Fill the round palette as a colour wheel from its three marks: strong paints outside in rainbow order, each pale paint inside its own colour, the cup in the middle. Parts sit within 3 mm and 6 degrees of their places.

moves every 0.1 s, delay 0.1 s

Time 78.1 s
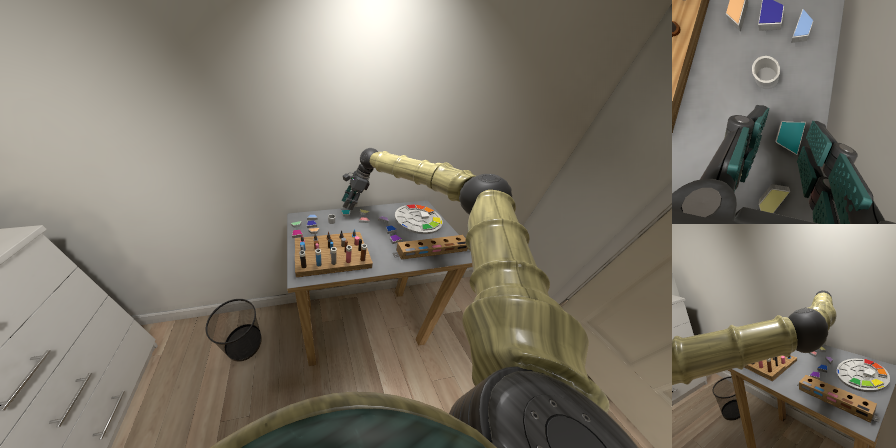C538 R514648476463593497493500600044e599580376

R491512506500501500500
R495504501501501500500
hold
hold
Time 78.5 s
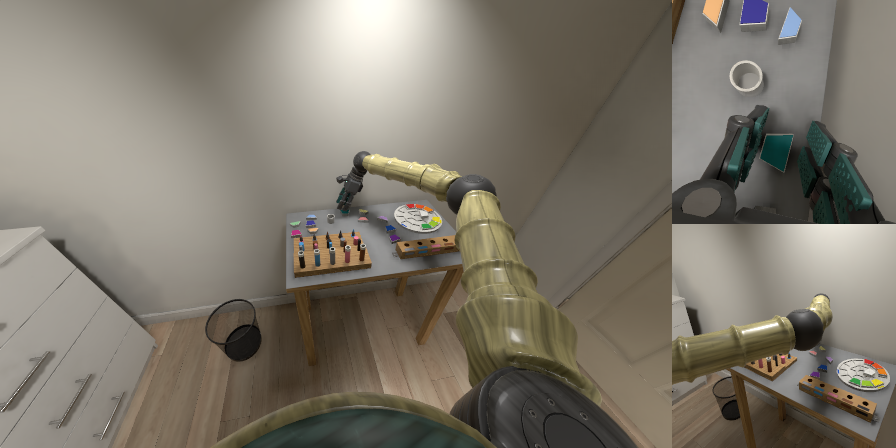C538 R508652478462593498494500600044e590581378

hold
hold
hold
R500498499
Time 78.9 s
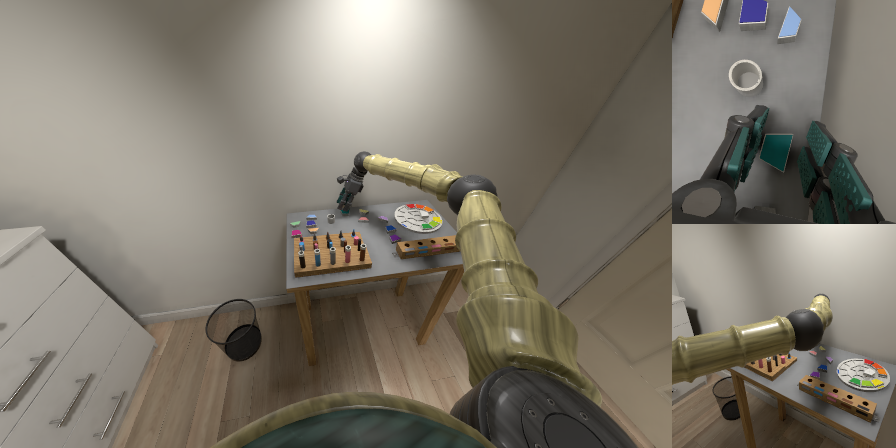C539 R509653478462593498494500600044e591581378

R502499500
R503500500
hold
hold
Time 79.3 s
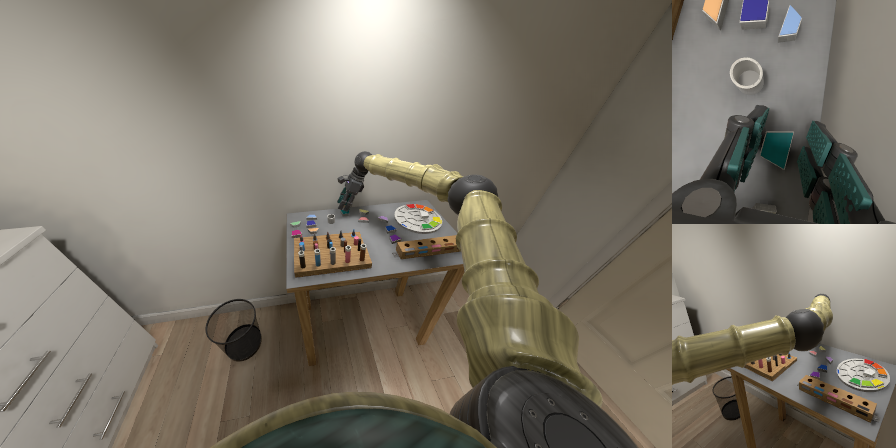C538 R510653479462593498494500600044e591581377

R499500499
R501507499
R503514498500499500500e501510500
R502515499
R501512500
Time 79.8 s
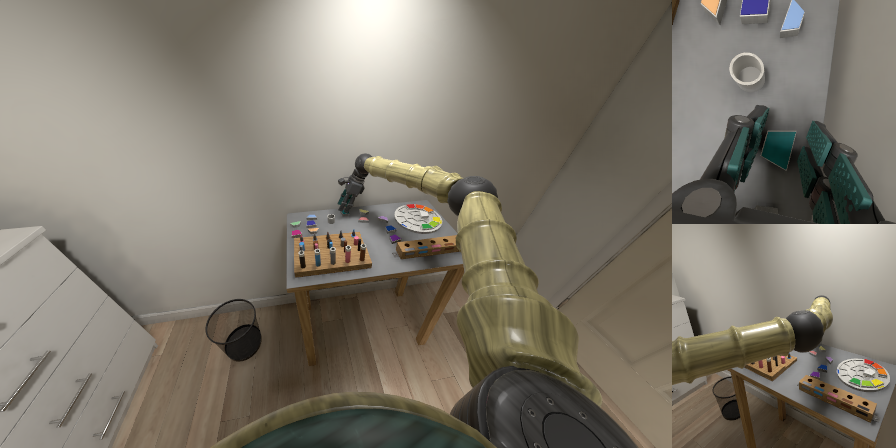C538 R510656478462593498494500600044e592583378

R499506499
R499502499500500500482
hold
hold
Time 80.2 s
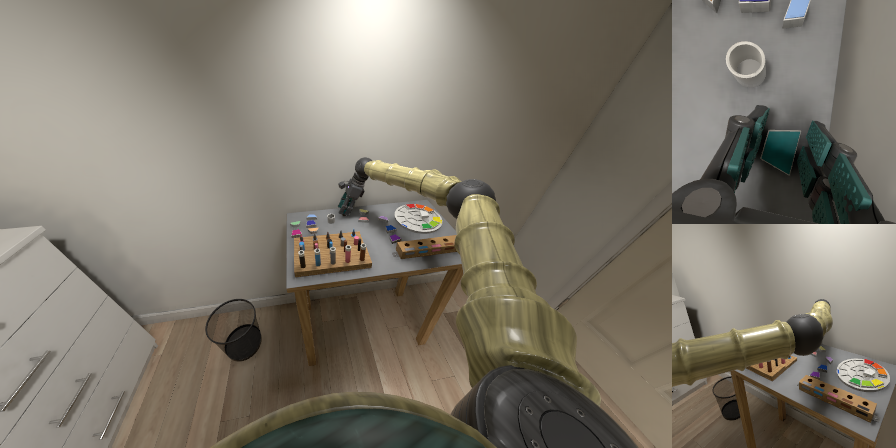C538 R510659478462593498493500600038e591585378

R499500499
R499499499
R500493499
R502485499500498500490
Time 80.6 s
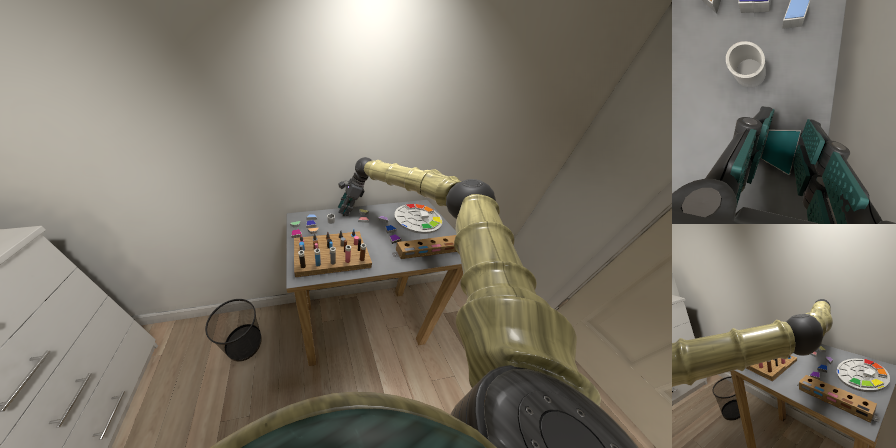C538 R510659478462593497493500600034e591585378

R513479494501487500500
R525479488501475500500e510495496
R536482483501466501500e513498495
R541488481501460501500e510500497
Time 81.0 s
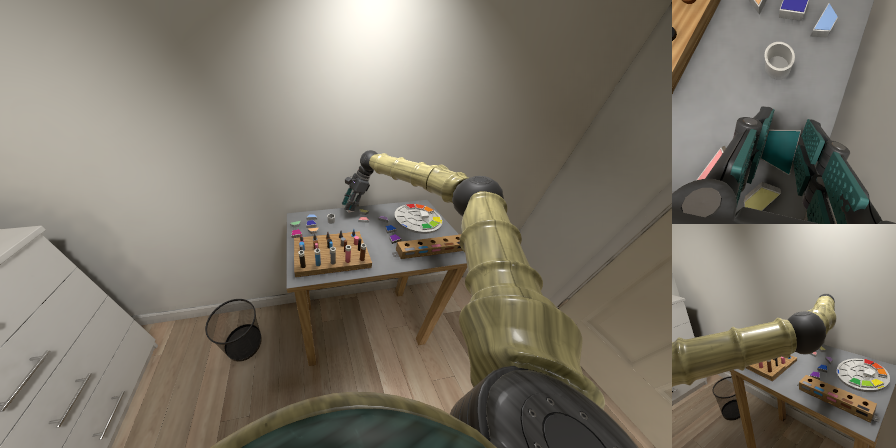C538 R518651475464593490469498595034e594582377

R543491481501457501500e508498497
R543492480500456501500e506498496
R545493480500456501500e507498496
R546495481500457501500e510497495
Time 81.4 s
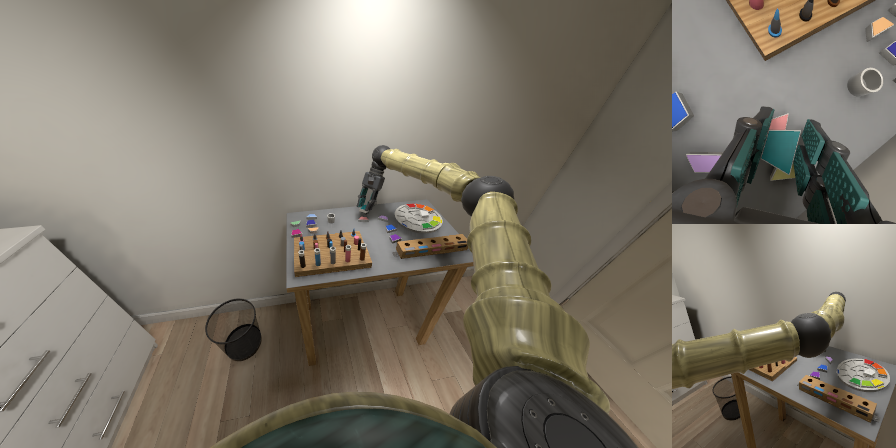C538 R537647467475593472419496558034e599581374

R546496482500457501500e512496494
R545497482500456501500e514495493
R546497483500456502500e518495491
R546498483500456502500e521496490
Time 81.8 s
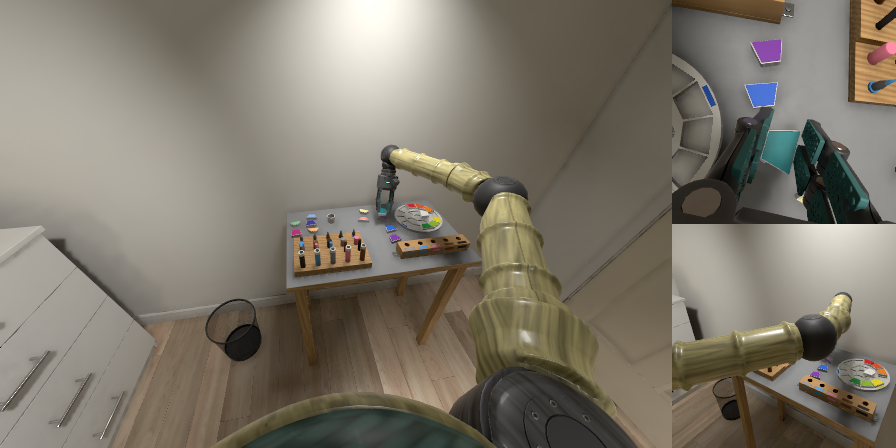C538 R557646459495593463400494497034e605579372

R546500483499456501500e524495486
R545501484499456501500e526496485
R544503485499457501500e529498482
R542505485499460501500e531499479
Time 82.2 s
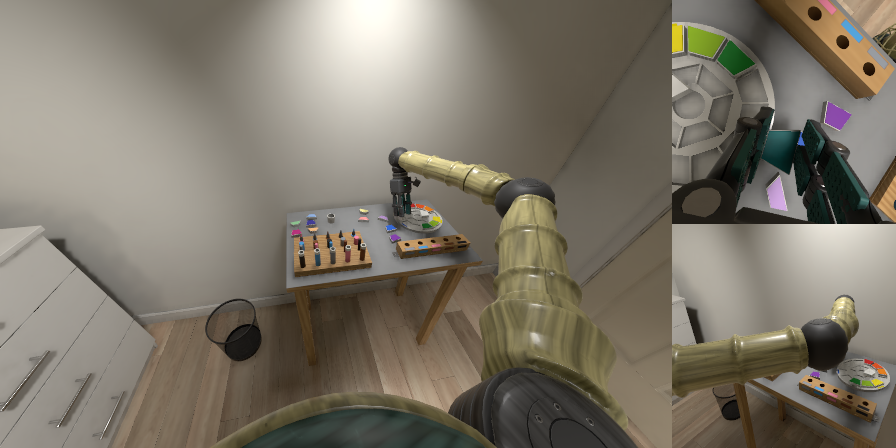C538 R577646453517592466423491437034e616578366

R535507488499466501500
R527508491499473501500
R516508494499482500500
R508507496499491500500
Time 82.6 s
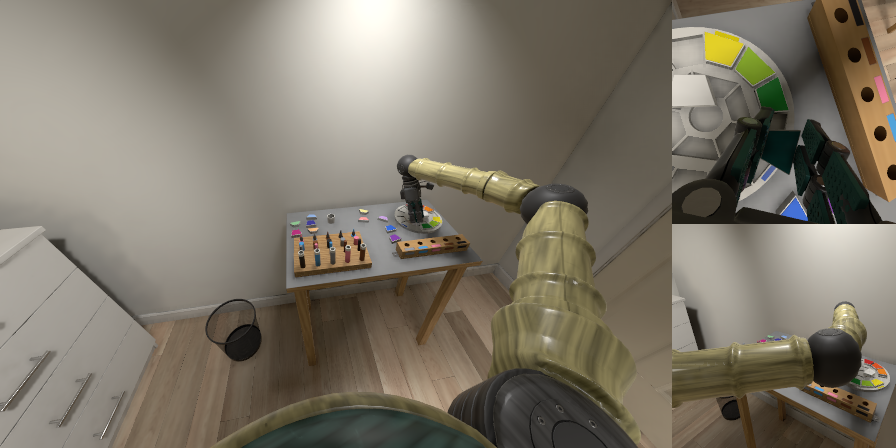C538 R591650448530592476460490409034e627577358

R502504498
R499501499500499500500
hold
hold
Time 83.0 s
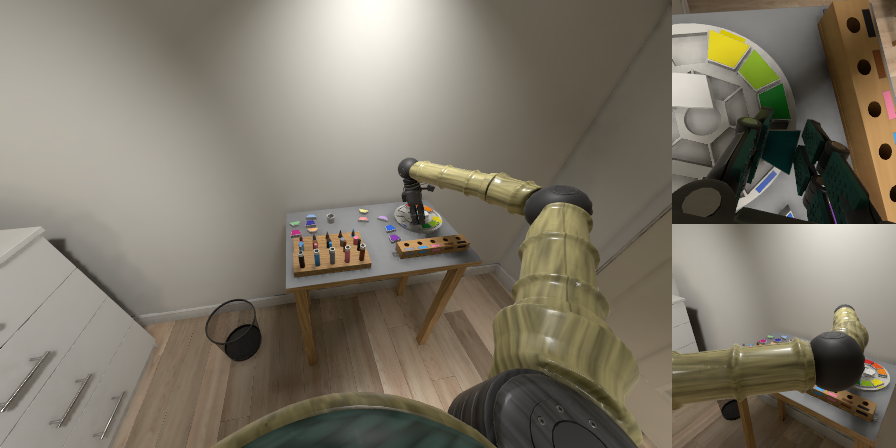C539 R592652448531592477465489407034e628578356

hold
hold
R498499499
hold
hold
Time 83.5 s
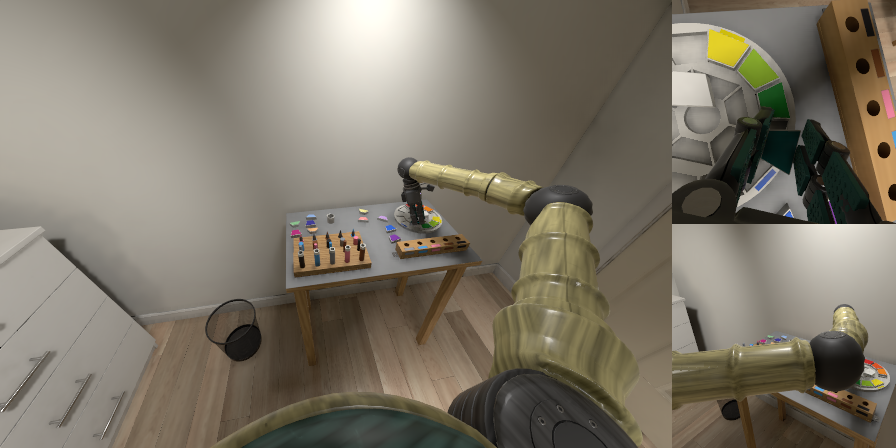C539 R591652448531592477465489407034e629577356

hold
hold
Re499494500
Re498489501
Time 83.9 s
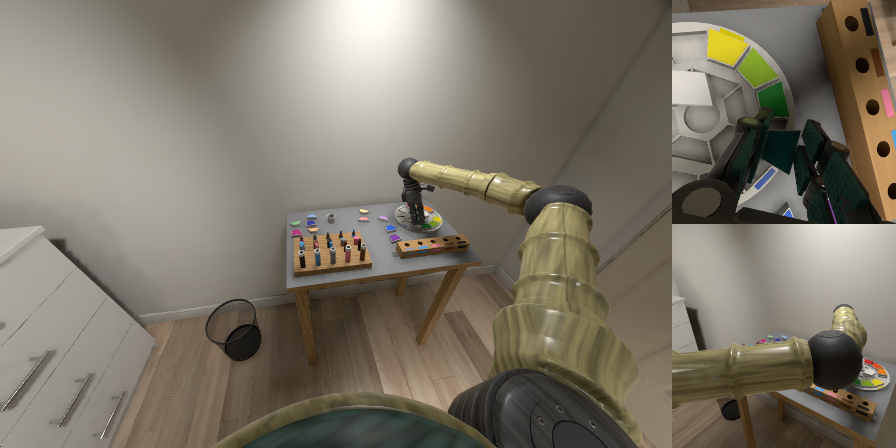C538 R592652448531592477465489407034e629577357

Re497484501
Re496480501
R500498499e495480502
Re495482502
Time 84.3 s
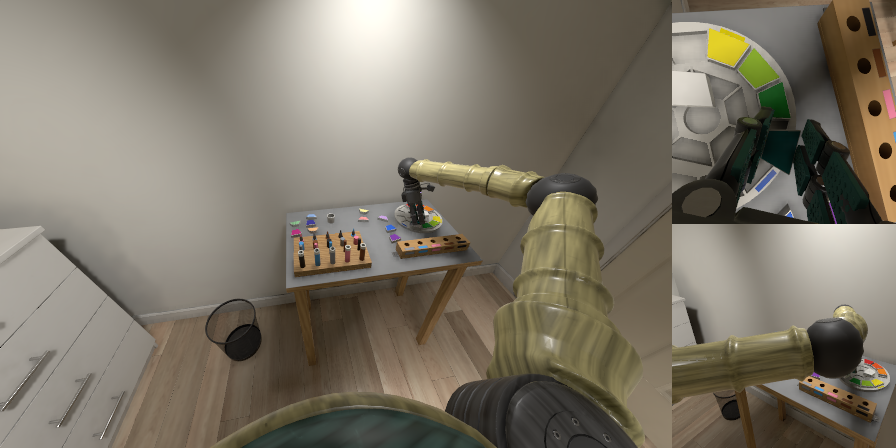C539 R592652448531592477465489407034e627571357

R499498499501500499500e494481502
R499498499e493482503
Re492481503
Re491481503
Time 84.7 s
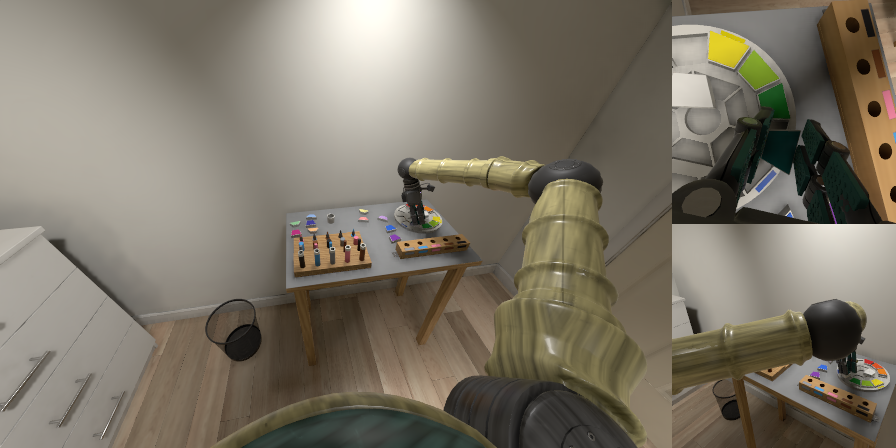C539 R592652448532592478465490407034e625563358

R500498500e489478503
R501499500500501500500e487478504
Re486478504
Re485478504
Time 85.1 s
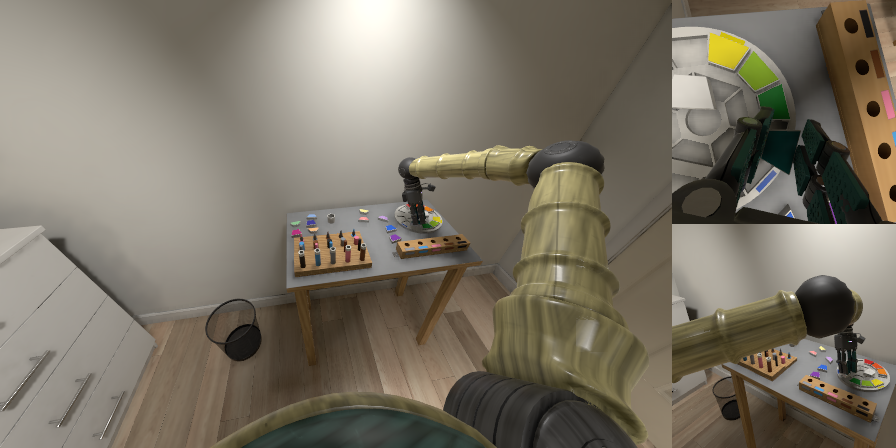C538 R592652448532592477464490407034e621553360

Re484477503
Re482477504
R499497499e481478504
Re479478504
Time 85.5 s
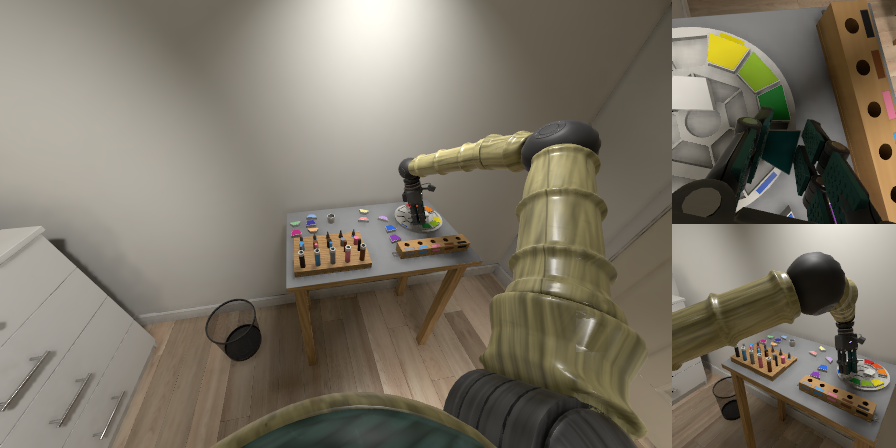C538 R592652448532592477464489407034e613544361

Re477479505
R500499500e476479504
R500498500e475481505
Re473482505
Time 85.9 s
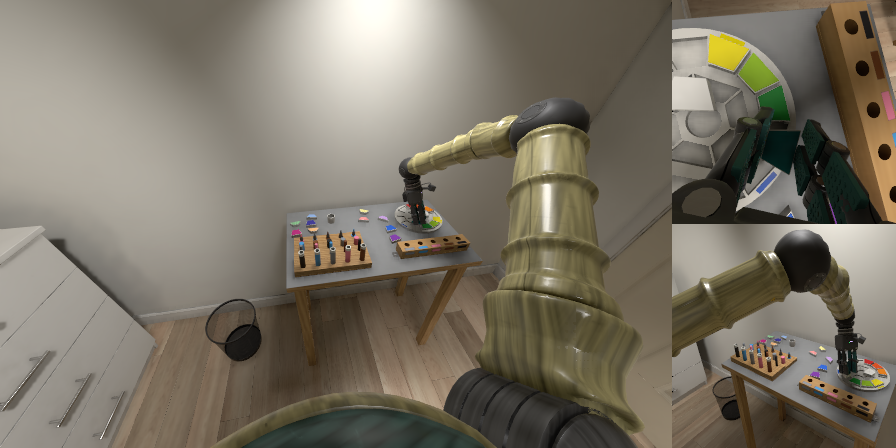C538 R592652448532592477465489407034e604535363

Re475484504
R500498500
Re494496501
hold
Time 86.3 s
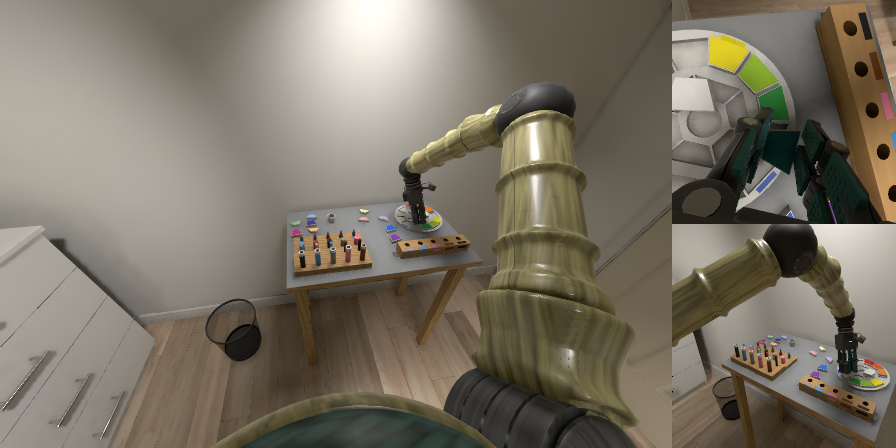C538 R593651448532592477465489407034e595529365

hold
hold
R501502500
R503504502
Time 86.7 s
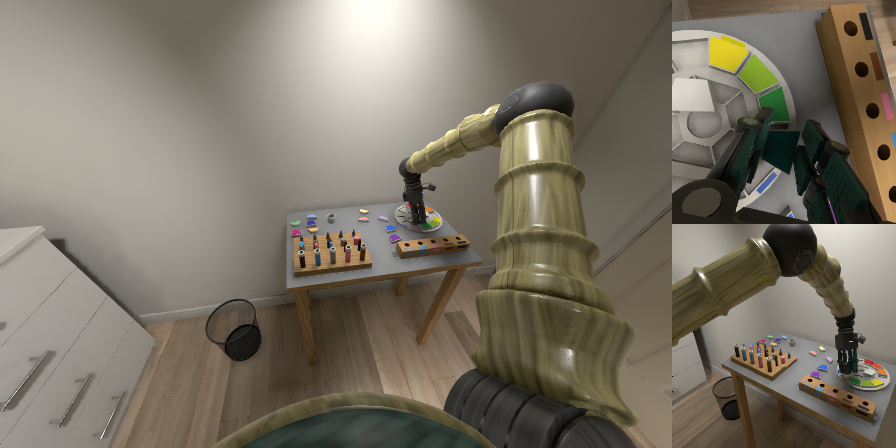C538 R593652448532592477465489407034e594528365

R503506502
R501506500
R499504499
R499500499
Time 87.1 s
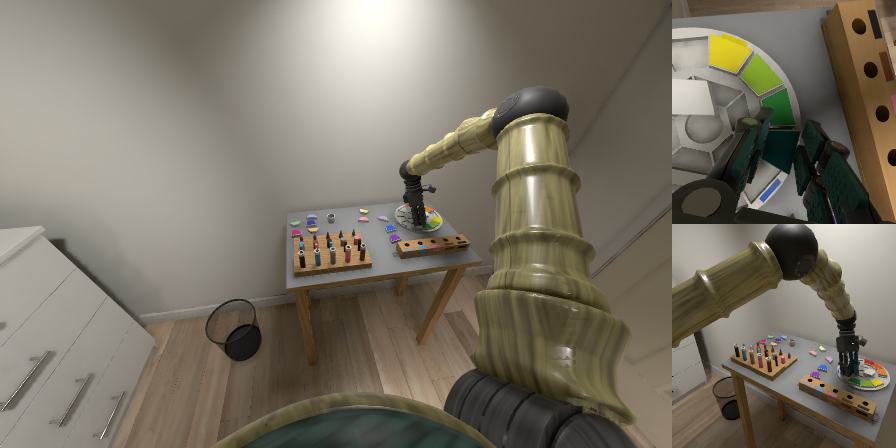C538 R593655448532592477465489407034e594530366

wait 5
R500499500
hold
hold
hold
R500502499
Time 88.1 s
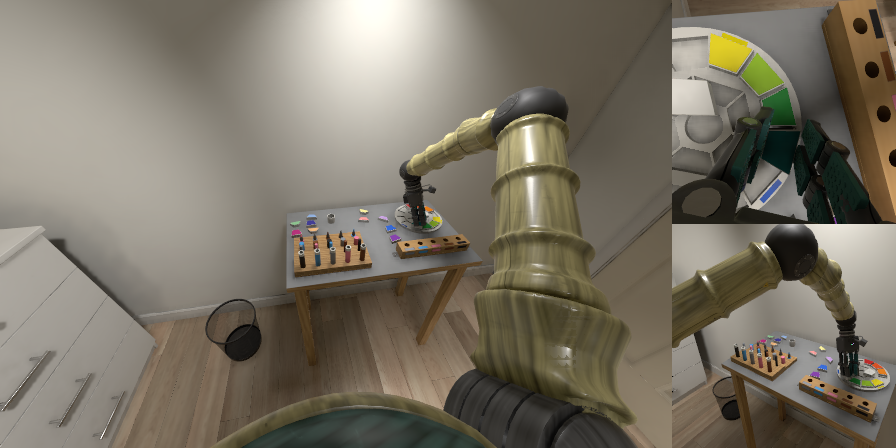C538 R594655449532592477465489407034e594531366

R500505499501501500500
R500505501
R501502503
R500501500504500498500
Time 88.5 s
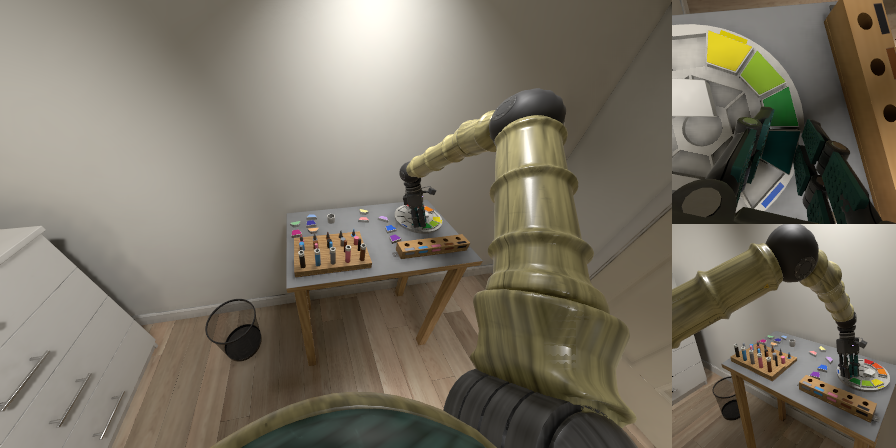C538 R594657449531592478464490407034e594531367

R499502497508500497500
R499502497507500497500
R499501498504500498500
hold
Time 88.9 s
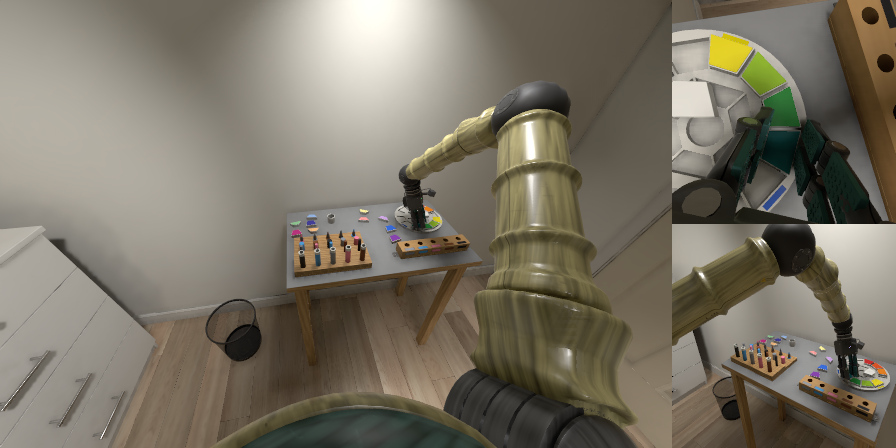C538 R594658449535593486464499407034e593528366

hold
R500500500500500500510
R500500500500500500506
hold
